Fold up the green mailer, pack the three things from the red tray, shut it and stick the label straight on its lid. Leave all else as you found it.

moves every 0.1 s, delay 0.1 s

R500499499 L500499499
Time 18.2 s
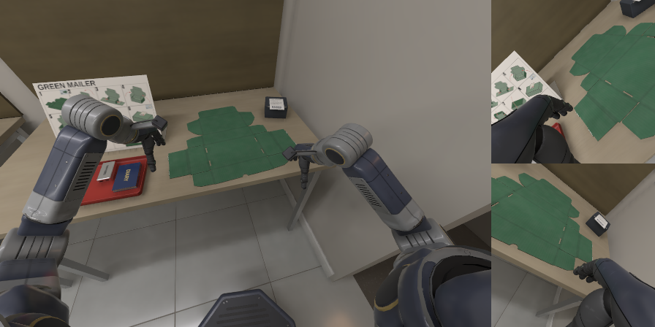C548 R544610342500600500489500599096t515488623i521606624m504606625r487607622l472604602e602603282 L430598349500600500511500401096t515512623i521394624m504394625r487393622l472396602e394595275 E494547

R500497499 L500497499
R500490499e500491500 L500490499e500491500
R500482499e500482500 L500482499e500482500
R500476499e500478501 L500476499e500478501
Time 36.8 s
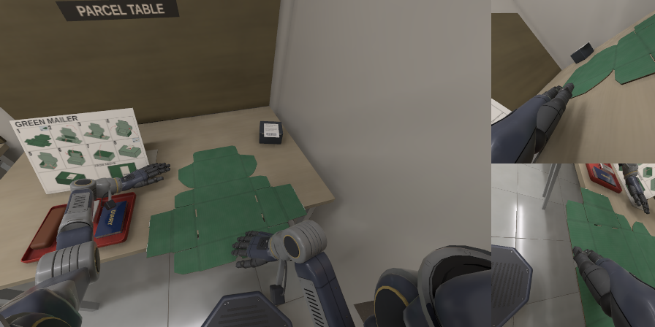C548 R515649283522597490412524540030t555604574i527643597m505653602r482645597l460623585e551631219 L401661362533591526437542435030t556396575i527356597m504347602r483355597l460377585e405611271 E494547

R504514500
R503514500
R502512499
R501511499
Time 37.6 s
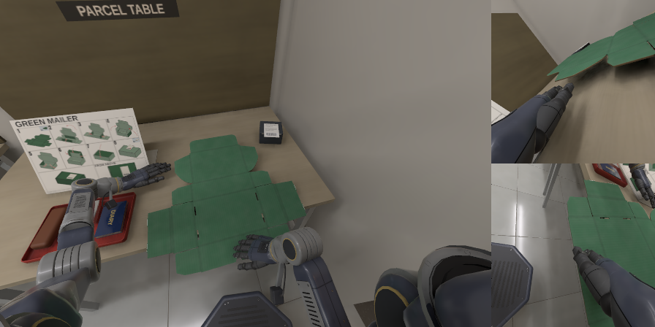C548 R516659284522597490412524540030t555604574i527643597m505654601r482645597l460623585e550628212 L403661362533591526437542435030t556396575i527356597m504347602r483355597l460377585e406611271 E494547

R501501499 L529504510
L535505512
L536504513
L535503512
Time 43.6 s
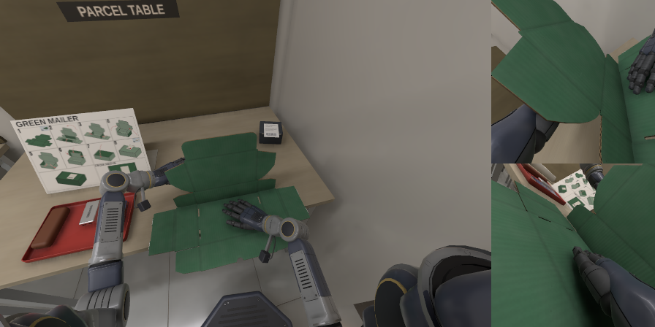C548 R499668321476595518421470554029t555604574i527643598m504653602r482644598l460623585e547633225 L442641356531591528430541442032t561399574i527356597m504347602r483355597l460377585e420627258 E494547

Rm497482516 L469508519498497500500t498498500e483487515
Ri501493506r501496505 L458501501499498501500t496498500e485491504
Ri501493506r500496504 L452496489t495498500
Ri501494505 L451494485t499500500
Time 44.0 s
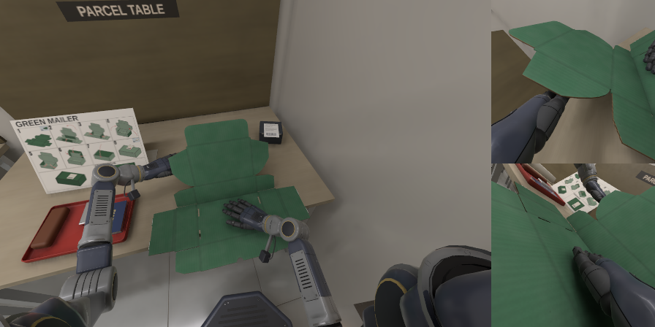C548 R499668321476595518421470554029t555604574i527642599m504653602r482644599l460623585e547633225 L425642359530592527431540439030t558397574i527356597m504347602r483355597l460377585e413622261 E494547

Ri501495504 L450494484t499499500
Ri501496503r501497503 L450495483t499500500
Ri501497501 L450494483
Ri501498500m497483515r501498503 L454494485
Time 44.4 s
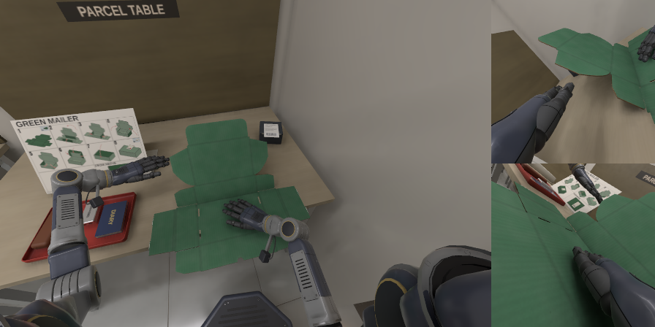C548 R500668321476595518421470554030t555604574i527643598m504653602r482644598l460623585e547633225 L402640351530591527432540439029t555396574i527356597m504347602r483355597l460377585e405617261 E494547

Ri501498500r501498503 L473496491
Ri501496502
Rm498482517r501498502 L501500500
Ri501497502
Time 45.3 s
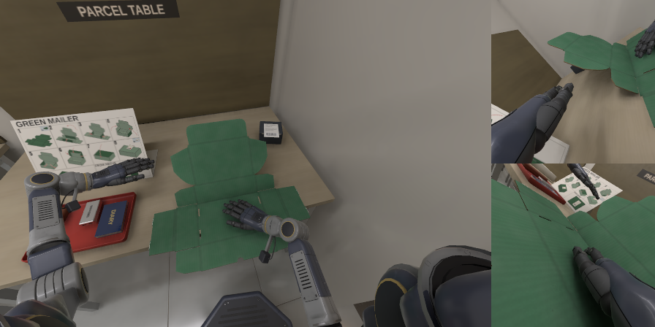C548 R500668321477596518421471554031t555604574i527643595m504655600r482645597l460623585e547632225 L395639349530592527431540439030t555396574i527356597m504347602r483355597l460377585e402615261 E494547

Ri500497505 Lt530550524i496508507m500508504r501503503l501500500
Rm498480518r501495505 Lt511582537i495509508m500513505r503507505l504499499
Lt469599532i497510506m500518503r504512505l507498499
Ri499496505r501495506 Lt437590509m500511500r503507502l508499499
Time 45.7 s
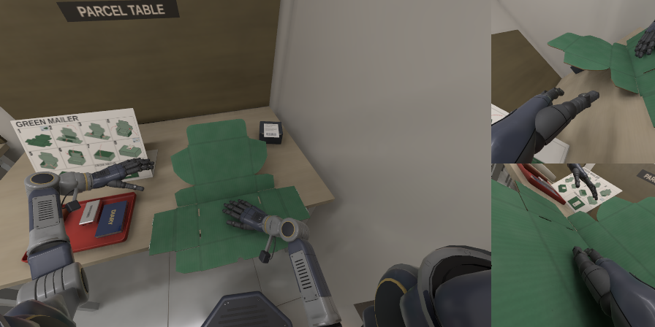C548 R500668321477596518421471554031t555604574i527644596m504655601r482645597l460623585e547632225 L395639349530592527431540439084t580461607i522365605m504359608r485361602l463376585e402615261 E494547

Ri499496505m498479518r501495506 Lt444554496m500506500r502503500l505499499
Lt469527489m500502500r501502501
Rm498478518r501496505
L507500497496497499500t496488508i499507506m500509506r500509507l503505506
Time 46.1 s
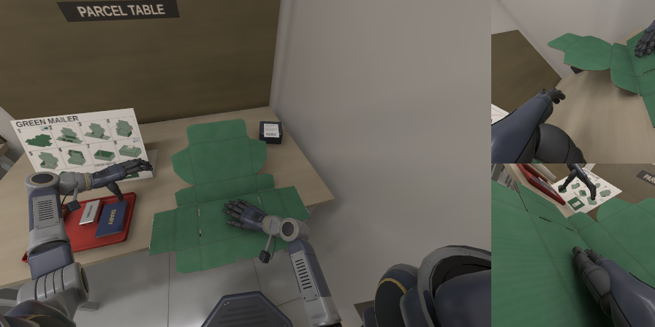C548 R500668321476596518421470554030t555604574i527643597m504654601r482644598l460623585e547632225 L395639349530592527431540439096t518534610i522370607m504369608r488368604l469375583e402615261 E494547

Rm499478518r501496504 L521500489487490498500t497486509i499512510m500513510r500513510l503509510e508514484
Rr501495505 L533500482480484498500t498490506i500511509m500512509r500513510
Ri500497504r501497503 L538500480478482497500t500496501i500511508m500512508r500512509l501510509
Rm499478519 L538501481478482497500t500498501i500511508m500512508r500512508l500511509
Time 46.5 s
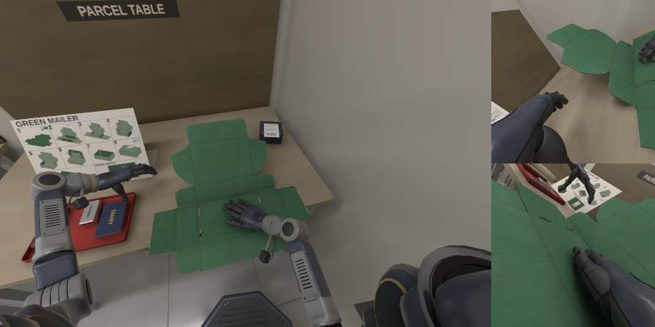C548 R500668321476595518421470554030t555604574i527643597m504653601r482644598l460623585e547632225 L405639343529595512445527421096t515522617i521382616m504382618r488382615l472384593e408622253 E494547

Ri500497503 L535503483479484497500t500498501i500512507m500512506r500513505l500511508
L530506487482486497500t500498501i500514505m500512503r500514503l501509506
Ri500498503 L525510493488490498500t500496503i500514503m500512501r500512501l501510506
Ri500496504 L520514498493495499500t500492504m500513500r500512500
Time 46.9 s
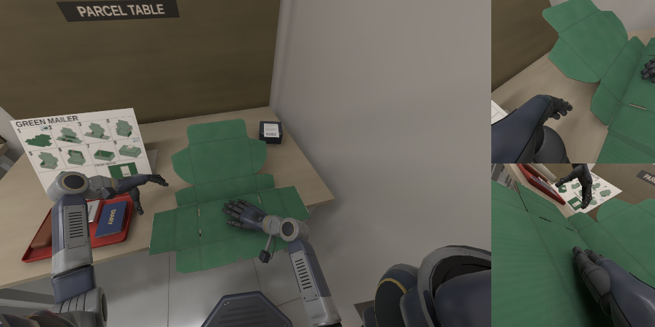C548 R500668321477596518421471554030t555604574i527644596m504654601r482645598l460623585e547633225 L419641335532594491466503406096t515519619i521398625m504398625r488399622l472397603e415627250 E494547

Ri500496504m500477520 L516518502t500492504i500506500m500511500r500509500l500508504
Ri500497503 L511516504t500487503i500504500m500505500r500504500l500506503
Ri500496504 L506509502500500500500t500489502i500504500m500503500r500502500l500503501
Lt500489501i500504500m500501500l500502501
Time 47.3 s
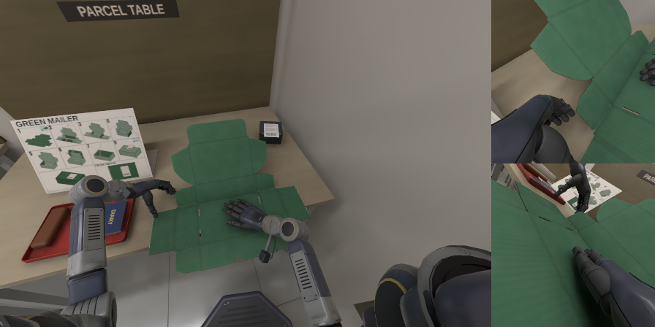C548 R500668321477596518421471554030t555604574i527644596m504654601r482645598l460623585e547632225 L425648336533594488468499405083t515507624i521407626m504410625r488409622l472407608e418628249 E494547

Rm499476520 Lt500497501i500501500m500502500
Ri500496505 Lt500485501i500508500m500505500
Lt500498499i500501500m499500500
Lt500501499m500498500
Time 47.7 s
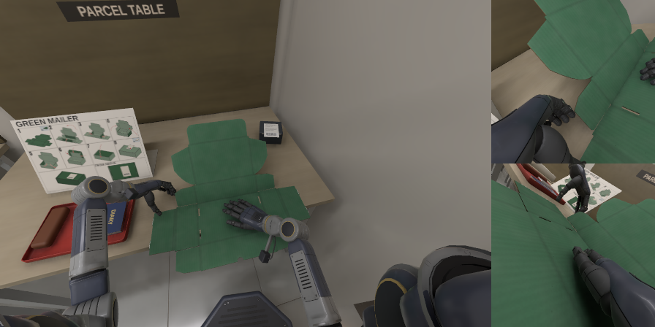C548 R500668321477596518421470554030t555604574i527644597m504654601r482645598l460623585e547632225 L425648336533594488468499405065t515494626i521414626m504413625r488410622l472408608e418628249 E494547

Rr501497503 L500500502t500504499i500498500m500498500
Lt500500499i500499500m500499500
Ri500496504m500476520 Lt500498500
Lt500499500
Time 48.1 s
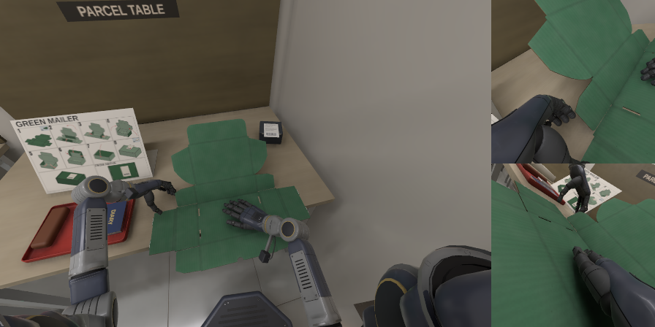C548 R500668321476596518421470554030t555604574i527643597m504654601r483644598l460623585e547632225 L425648336533594488468500405070t515496624i521411626m504411625r488410622l472408608e418628250 E494547

R502514496
Rm499475520 L501500500
Ri499496504 L510501501499499498500
L521503502498498496500
L520497495496499495500
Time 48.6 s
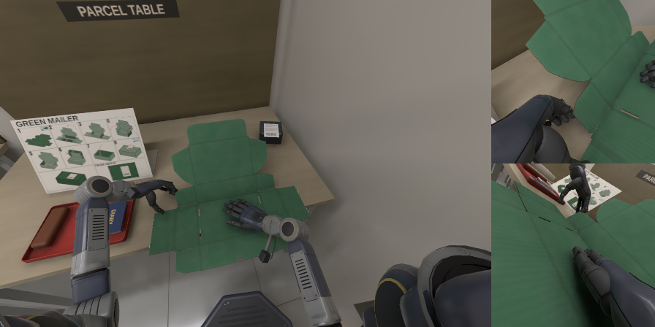C548 R500668321476595518421470554030t555604574i527643597m504653602r483644598l460623585e547633225 L430649336536592488469499405070t515496624i521411626m504411625r488410622l472408608e420629250 E494547

Ri499496505 L512487486495502494500
L510482481496505496500
Ri499496504r500498503 L514482480498506499500
L522487481502504505500i501500500
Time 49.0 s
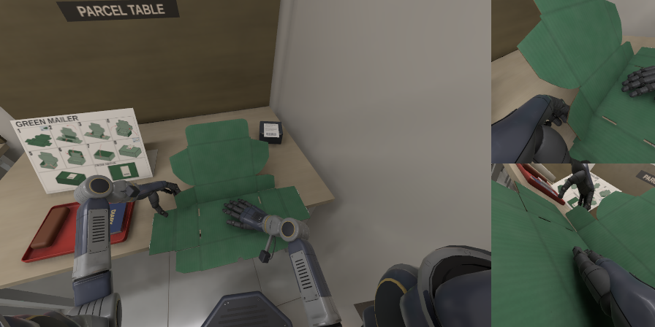C548 R500668321476595518421470554030t555604574i527643597m504653602r482644598l460623585e547632225 L436642329540589480464496407070t515496624i520411626m504411625r488410622l472408608e420629249 E494547

Ri500497504m500476520r501498502 L529493483508501512500
Rr501499501 L534499486511496515500
L536504490511490516500
L536508495508484515500
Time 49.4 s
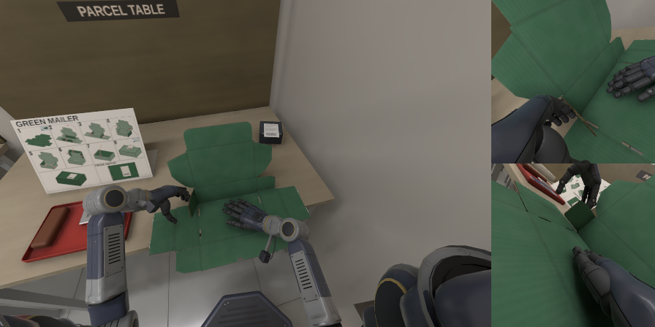C548 R500668321476595518421470554030t555604574i527644597m504654601r483645597l460623585e547633225 L448641323521598496471502404070t515496624i521411626m504411625r488410622l472408608e436635238 E494547

Ri500497503m500475521r500498502 L535510500506480512500
L532512505503478509500i501499499
L529513508502476507500
Rm500474521 L525513513501478507500
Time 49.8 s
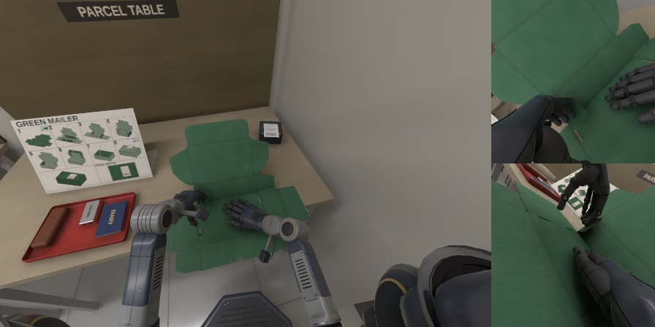C548 R499668321477596518421471554031t555604574i527644596m504654601r482645597l460623585e547633225 L461646325506600506504505400070t515496624i521411625m504411625r488410622l472408608e447636230 E494547

Ri499496504m500474522 L521512516500480507500i501498500e466498534
Rr500497503 L512508513500487504500
Rm500473522 L504503506500495501500
Ri499496504 Li500499501
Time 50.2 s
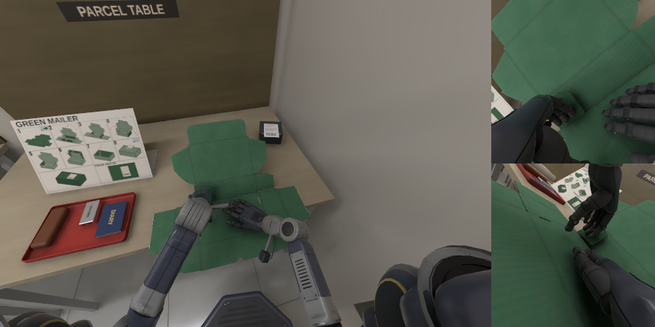C548 R500668321476595518421470554030t555604574i527643597m504654601r482645597l460623585e547632225 L467650329498600506523506403070t515496624i522410625m504411625r488410622l472408608e437635240 E494547

L500500500500500500500
Rr501497503
Ri500495505 Li499500500
Rr501497504 L495490494500502499500
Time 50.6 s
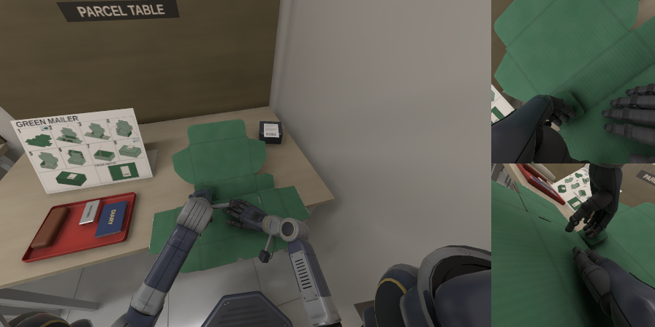C548 R499668321476595518421470554030t555604574i527643597m504654602r483644598l460623585e547633225 L467650329498600506523507403070t515496624i522410626m504411625r488410622l472408608e437635240 E494547

R501514496m500473521 L490476485500505497500
R498514494i499496504r500498503 L492465479500505497500
R494514492 L496459476500504499500
R491511493i500497504 L500459478
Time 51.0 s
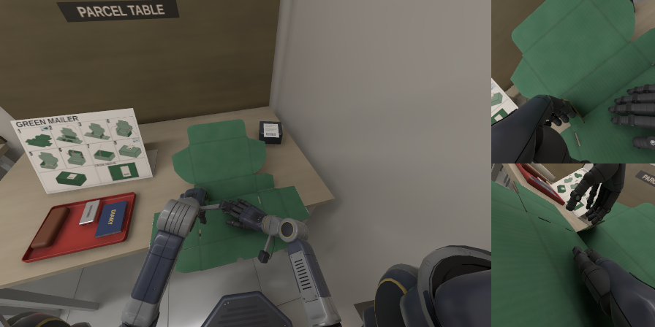C548 R498668321476595519422470555028t555604574i525642598m502652603r482644599l460623585e547632225 L464635321502600507517507402070t515496624i521410626m504411625r488410622l472408608e438635239 E494547

R489506495r501499501 L503464481
R488500498m504476518r501499501 L502477488
R488495500i501500500m505477517r500502498 L500492496i500501500
R494489498i500503497 L500499500
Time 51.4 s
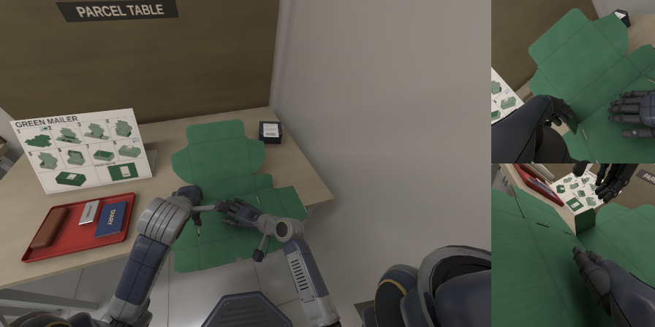C548 R495664321478596517422472555022t555604574i526640601m500642612r483643600l460623585e549633227 L465625315502600507516507402070t515496624i521410626m504411625r488410622l472408608e433633248 E494547

R501484493i500504496m505484510r500502498
R512485487497498497500m506490506r500501498
R524488482499498499500m504498501r500501498
R529491479500498500500m500514491r499502498
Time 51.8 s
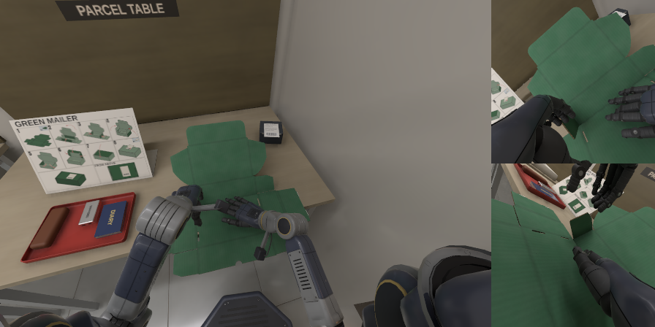C548 R500658316480597514420476555017t555604574i527644597m507628622r483644599l460623585e548632224 L465625315502600506516506402070t515496624i521411626m504411625r488410622l472408608e433633248 E494547

R530493478500498500500m498519487r499502497
R531494479500498501500m498516488
R531494479500498501500m499510491r500499500
R530494478501498501500m499507492 L500500499
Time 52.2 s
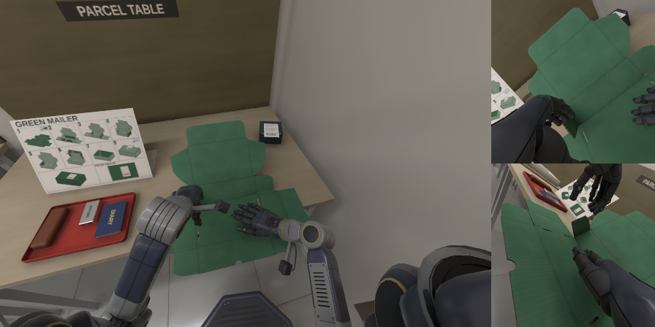C548 R513655307478596514419474552027t555604574i527644597m505648607r482645597l460623585e542628215 L465625315502600506516506402070t515496624i521411626m504411625r488410622l472408608e433633248 E494547

R529494479501498501500
R520496486
R508498494
hold
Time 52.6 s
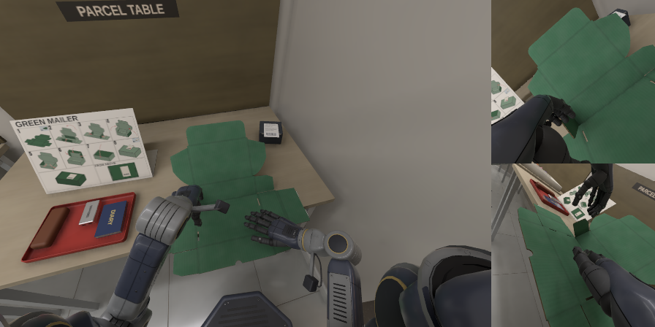C548 R522653301476596515418472550030t555604574i527644597m504653602r482644597l460623585e539626211 L465625315502600506516506402070t515496624i521411626m504411625r488410622l472408608e433633248 E494547

hold
hold
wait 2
R500501499 L500499498
hold
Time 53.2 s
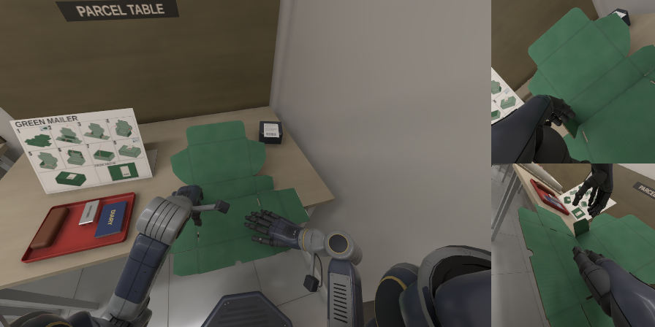C548 R522653301477596514418473550030t555604574i527644597m504653602r482644597l460623585e539626211 L465625315502600506516506402070t515496624i521411626m504411625r488410622l472408608e433633248 E494547

R500500499
hold
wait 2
Re507500498
Le498500498
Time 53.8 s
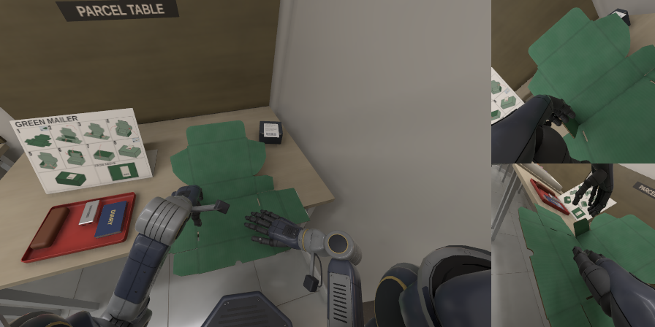C548 R522653301477596514418473550030t555604574i527644597m504653602r482644597l460623585e540626211 L465625315502600506516506402070t515496624i521411626m504411625r488410622l472408608e433633248 E494547

hold
L500500499
hold
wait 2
B494497503
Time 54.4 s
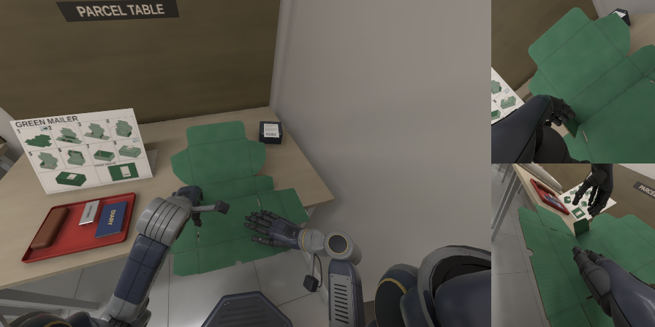C548 R522653301477596514418473550030t555604574i527644597m504653602r482644597l460623585e540626211 L465625315502600506516506402070t515496624i521411626m504411625r488410622l472408608e432633247 E494547

B482490510
L502498497501500500500 B469483517
L504497494 B458477522
B452473525
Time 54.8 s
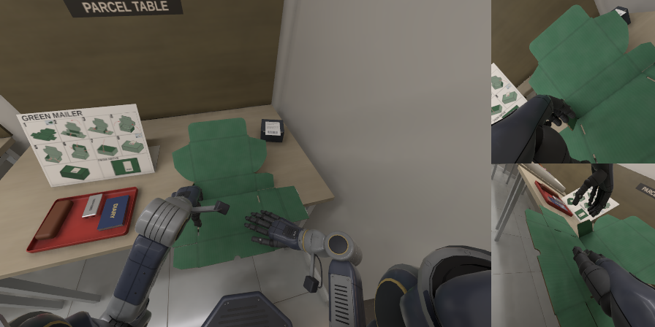C548 R522653300477596514418473550030t555604574i527644597m504653602r482644597l460623585e543625206 L465625314502600507516506402070t515496624i521411626m504411625r488410622l472408608e435633242 E494547

B451472527
B455475525
B461479521
B471484516
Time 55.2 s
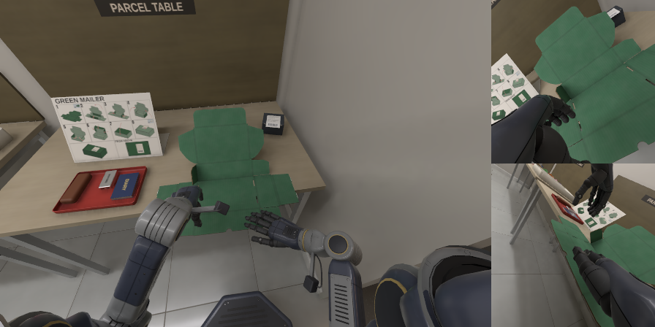C548 R521653301476596515418472550030t555604574i527644597m504653602r482644597l460623585e541626210 L464625315502600507516507402070t515496624i521411626m504411625r488410622l472408608e433633246 E494547

B484491509
hold
hold
hold
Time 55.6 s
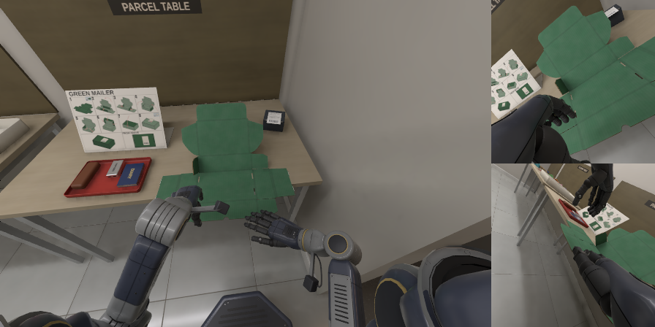C548 R521653302476596515418472550030t555604574i527644597m504653602r482644597l460623585e540626212 L464625315501600507516507402070t515496624i521411626m504411625r488410622l472408608e432633248 E494547

hold
hold
hold
hold
